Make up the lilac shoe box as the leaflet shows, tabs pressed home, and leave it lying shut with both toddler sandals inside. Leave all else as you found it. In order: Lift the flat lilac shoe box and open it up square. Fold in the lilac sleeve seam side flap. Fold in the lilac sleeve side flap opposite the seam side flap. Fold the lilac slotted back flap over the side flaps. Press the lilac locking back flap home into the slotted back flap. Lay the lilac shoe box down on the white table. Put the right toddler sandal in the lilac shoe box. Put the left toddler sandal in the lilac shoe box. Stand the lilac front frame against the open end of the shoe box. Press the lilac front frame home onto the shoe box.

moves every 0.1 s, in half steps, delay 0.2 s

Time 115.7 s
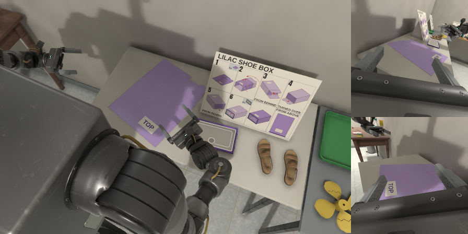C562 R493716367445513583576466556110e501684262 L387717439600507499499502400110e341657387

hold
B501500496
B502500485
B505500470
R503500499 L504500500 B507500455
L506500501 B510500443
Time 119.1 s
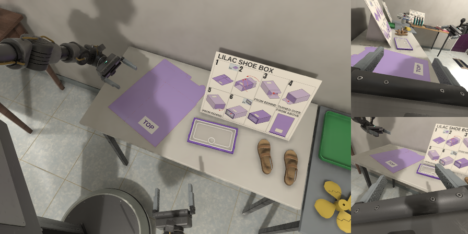C562 R493716304493513599594467511110e446684207 L435717419586507450450502413110e372657397

L499500502 B503500574
B503500577
R502500501 L500500500 B503500575
B503500570
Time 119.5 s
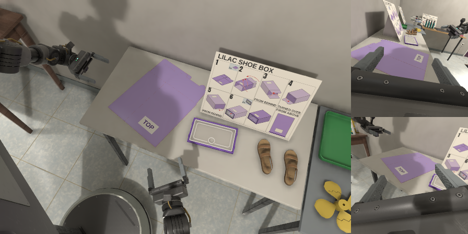C562 R483716327472513595589467530110e458684221 L402717427595507470469502405110e347657392

B503500562
B502500550
L504500500 B502500538
B501500522
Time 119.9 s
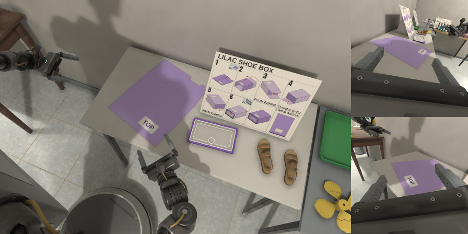C562 R472716341458513590583466544110e465684236 L377717428599507485485502401110e325657383

R502500496 L505498498
R502500496 L504498500
R502500496
hold
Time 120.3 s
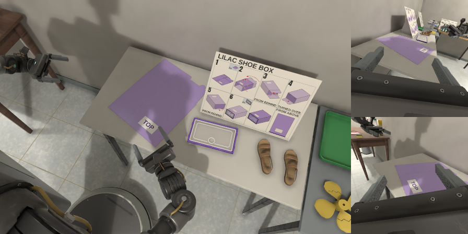C562 R470716345455513588582466547110e466684239 L372717428599507489488502401110e321657381

hold
hold
R500502500 L500502500e500502500
R500510500e500510500 L500510500e500510500
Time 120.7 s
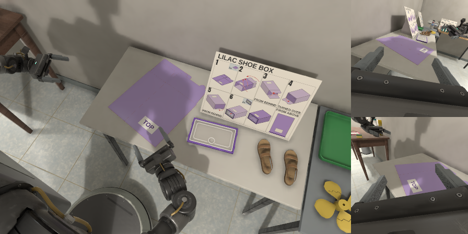C562 R470716345455513588582466547110e467684239 L372717428599507488488502401110e321657381

R500524500e500524500 L500524500e500524500
R500538500e500538500 L500538500e500540500
R500550500e502546501 L500552500e530554498
R500558500e503548504 L500560500e553562499
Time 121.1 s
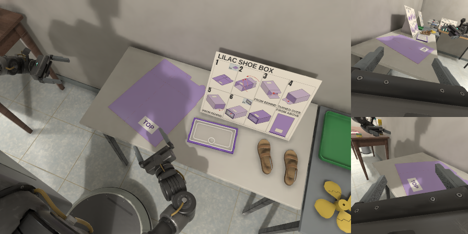C562 R470721344455513588582466547110e467688239 L372723427599507488488502401110e322661381

R500558500e501548503 L502556501e541560500
R501556498e502550501 L502554501e516554500
R500550500e500550500 L499552502e503552499
R498548499e500550500 L497552501e498550499
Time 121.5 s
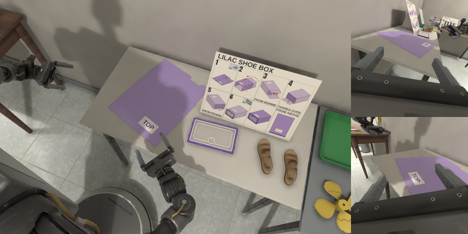C562 R470732344455513588582467547110e467698239 L373734428599507489489502401110e329672381

R500548500e500550500 L497550501e498550499
R500552500e500550500 L500552500e500550500
R502552501e500550500 L502552501e501550498
R500552500e499550502 L502552501e501552498
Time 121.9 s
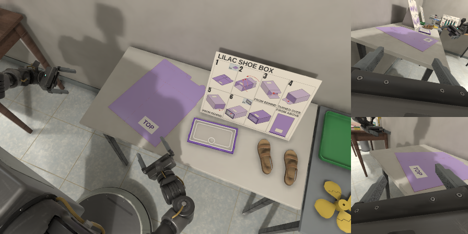C562 R470741344455513588582466547110e467708239 L372742427599507489489502401110e329682381

R500546500e498550499 L499548502e488546501
R498536499e496548495 L498538499e443532501
R500520500e497532496 L497522501e444516502
L498506499e470504500
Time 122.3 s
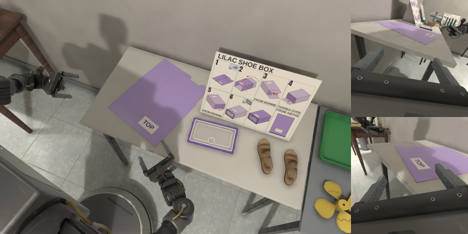C562 R470750345455513588582466547110e467718239 L373752428599507488488502401110e325691381

hold
hold
hold
hold
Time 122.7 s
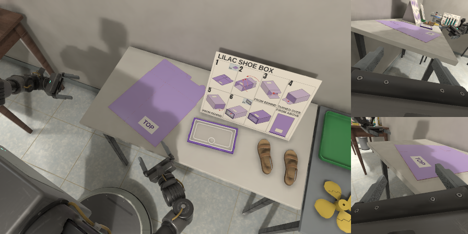C562 R470751344455513588582466547110e467719239 L372752428599507488488502401110e321692381

hold
Re513498489
Re528494479
Re539490471
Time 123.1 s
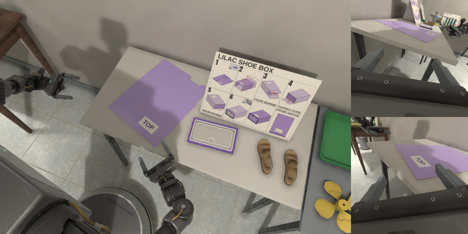C562 R470751345455513588582466547110e467719238 L372752428599507488488502401110e321692381

R499500497501500498460e538488473 L500500500500500500460
R491502495510500482460e518492471 L511500497501498503460
R482502490519502460460e493496467 L526496494499496506460
R471502487530502437460 L542492489499494511460
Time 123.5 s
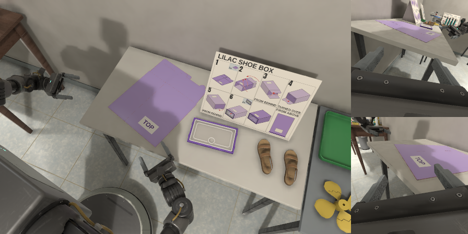C562 R470751344455513588580463546092e474717233 L373753428599507489489502401106e320691381

R463500484537504420460 L556490485499494515460
R462502486540504413469 L570488481498492517460
R461504488540504410500 L578488478498490520473
R462502491536504408500 L578486478498490520500
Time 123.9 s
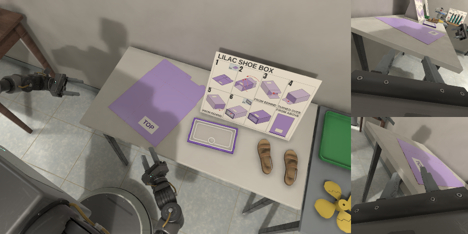C562 R463751342463513592552420532034e467717225 L383751425598516493493500400049e307685381

R458502493534504404500 L577486480498490520500
R457502495532504404500 L577484480498492520500
R456502497529504404500 L578486478498490520500
R458502498526506405500 L577486480498490520500
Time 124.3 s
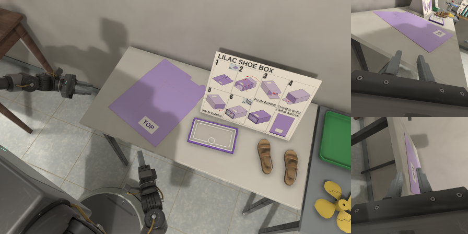C562 R454752340474510596486401507032e460716219 L400748420595530499500498400036e303681382

R456502497523506403500 L578490478497490519500
R456502497522508400500 L578490478497490519500
R458502498518508403500 L578494478498492520500
R458502498515508401500 L579494479498492521500
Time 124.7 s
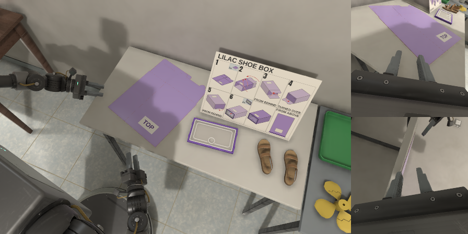C562 R447752340483509598435424496032e453715216 L414746417591540504506497400036e306681384

R459502496510508401500 L578498481498490520500
R459502496510508398500 L579500479498490520500
R459502496509508400500 L576504477498490520500
R461502501507510399500 L579502479498490520500
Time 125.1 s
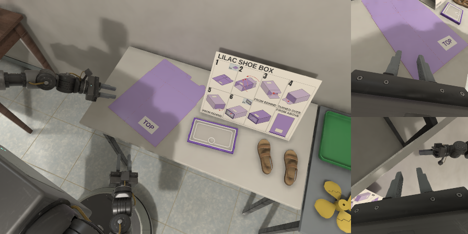C562 R439752339494507600402480496032e447715215 L429746413585552509513497401036e316682387

R463504510504510400500 L578506478498490521500
R470506522501510401500 L578504478498490520500
R474508531499510402500 L578506478498490520500
R473512542494512401500 L578506478497490519500
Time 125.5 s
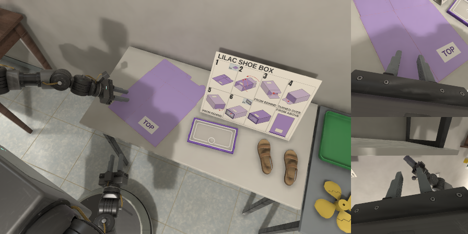C562 R432753341504504600411545502032e441715218 L444746409576563514520498402036e331684390

R471514550492512402500 L575504479497492519500
R469516554490512406500 L565504481498492517500
R468514555489512407500 L559504484499494515500
R472512548490512422500 L545504488500494513500
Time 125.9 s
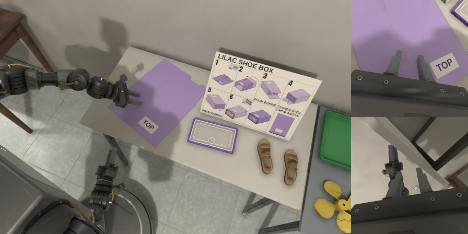C562 R426756350514502599458590504032e435717231 L458747405567572517526499403036e349685390

R477508538492510439500 L535502490500496509500
R486506522494506465500 L520500493500496504500
hold
R499500502499500497500
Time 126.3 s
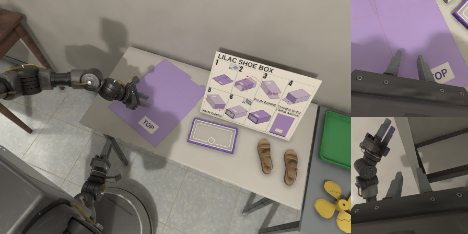C562 R422758357521500598499600500032e429717243 L466748403562576519529500404036e359684389

R501500498
L500500500
L504510500
L512530504499502502500
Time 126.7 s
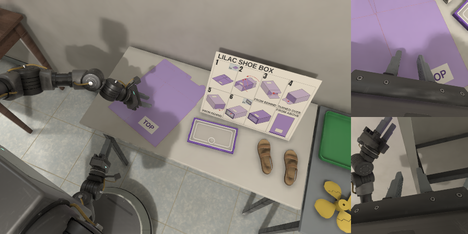C562 R422758358521500598501600500032e429717243 L466748403562576519529500404036e360684389

L516546504
R503502499 L514546503
L500534496
L484516480
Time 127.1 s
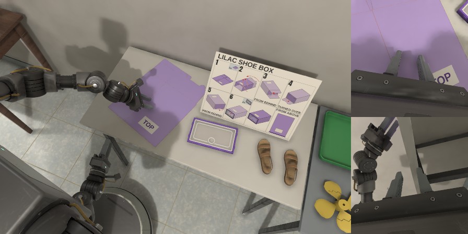C562 R422758357521500598500600500032e429717243 L468756403561577518528500404036e364686386

L465508463
L452508446
L446508441
L443508437
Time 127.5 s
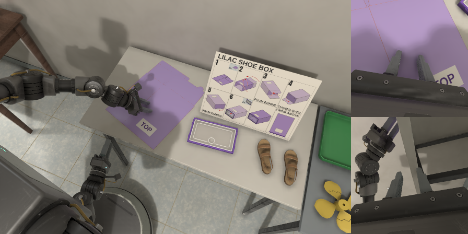C562 R422758357521500598500600500032e429717243 L462756396562576519529500404036e358688386

L443508437e441524486
L444508436
L445508438
L450508446
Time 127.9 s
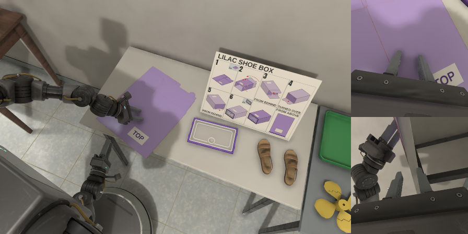C562 R422758357521500598500600500032e429718243 L453756386562576519529500404036e346692384

L460508456
hold
L491508488
hold
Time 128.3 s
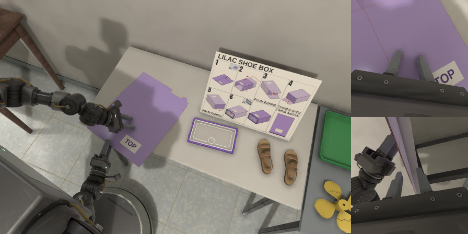C562 R422758357521500598500600500032e429718243 L446756378562576519529500404036e339694382

hold
R503500515e508502518 L491488495
R508500527500500500468e515504531 L487470495
R509498525 L488454498
L489458499
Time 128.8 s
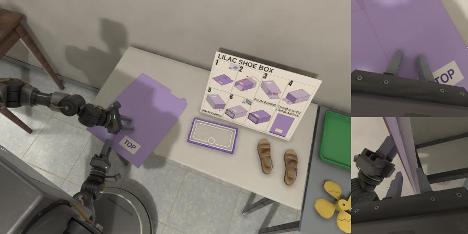C562 R423758360521500598500600500032e430718246 L445754377562577518529500404036e338693383

L493472496
hold
hold
hold
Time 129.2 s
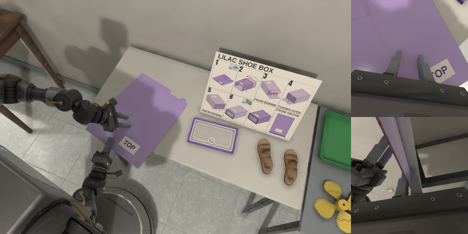C562 R423758361521500598500600500001e431718247 L443748377561577518528500404036e337691385

hold
hold
R509478480501494503500 L486484488488496501500
R518454455503488504500 L469468474473492499500
